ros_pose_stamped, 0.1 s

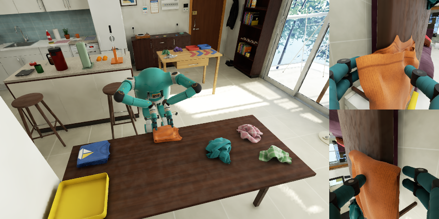R 576 -65 3, 85 -1 -52, -52 -1 -85, 59, tips 0 -38 146, 12 37 147, -12 38 147. L 573 73 1, 84 2 -54, 54 0 84, 67, tips 0 42 145, 12 -42 147, -12 -42 146. Base. Camera 1635 -164 959, -81 14 -58, 20 98 -5
right_pose: {position: {x: 0.5764, y: -0.0647, z: 0.0029}, orientation: {x: -0.619, y: 0.616, z: -0.349, w: 0.340}}
right_gripper: {position: 0.0589}
right_thumb: {thumb_x: 0.0000, thumb_y: -0.0384, thumb_z: 0.1457}
right_index: {index_x: 0.0115, index_y: 0.0374, index_z: 0.1471}
right_middle: {middle_x: -0.0115, middle_y: 0.0377, middle_z: 0.1469}
left_pose: {position: {x: 0.5728, y: 0.0729, z: 0.0013}, orientation: {x: 0.617, y: 0.622, z: 0.346, w: 0.335}}
left_gripper: {position: 0.0669}
left_thumb: {thumb_x: 0.0000, thumb_y: 0.0419, thumb_z: 0.1452}
left_index: {index_x: 0.0115, index_y: -0.0423, index_z: 0.1468}
left_middle: {middle_x: -0.0115, middle_y: -0.0419, middle_z: 0.1465}
base: {forward: 0.0000, left: 0.0000, turn_left: 0.000}

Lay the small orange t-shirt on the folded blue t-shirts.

right_pose: {position: {x: 0.5765, y: -0.0646, z: 0.0051}, orientation: {x: -0.619, y: 0.616, z: -0.350, w: 0.340}}
right_gripper: {position: 0.0502}
right_thumb: {thumb_x: 0.0000, thumb_y: -0.0334, thumb_z: 0.1457}
right_index: {index_x: 0.0115, index_y: 0.0324, index_z: 0.1470}
right_middle: {middle_x: -0.0115, middle_y: 0.0327, middle_z: 0.1469}
left_pose: {position: {x: 0.5729, y: 0.0730, z: 0.0032}, orientation: {x: 0.617, y: 0.622, z: 0.346, w: 0.335}}
left_gripper: {position: 0.0583}
left_thumb: {thumb_x: 0.0000, thumb_y: 0.0369, thumb_z: 0.1452}
left_index: {index_x: 0.0115, index_y: -0.0373, index_z: 0.1468}
left_middle: {middle_x: -0.0115, middle_y: -0.0369, middle_z: 0.1465}
base: {forward: 0.0002, left: 0.0000, turn_left: 0.000}
